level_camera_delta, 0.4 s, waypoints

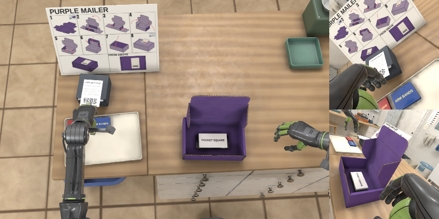R 416 1213 355, -35 94 -4, -70 -23 68, 32, tips 15 24 124, 21 70 125, 4 70 125, -13 71 122, -27 73 110. L -259 1263 450, 1 100 3, 7 3 -100, 63, tips 15 -8 124, 21 -86 125, 4 -86 125, -12 -87 122, -28 -88 109. Base. Camera 2286, 0 93 37, 100 0 0

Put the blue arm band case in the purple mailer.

R500500500500500500501t500500500i500500500m500501500r500500500l500500500 L491500503500499500499t500500500i500500500m499500499r500500500l500500500 B500500500
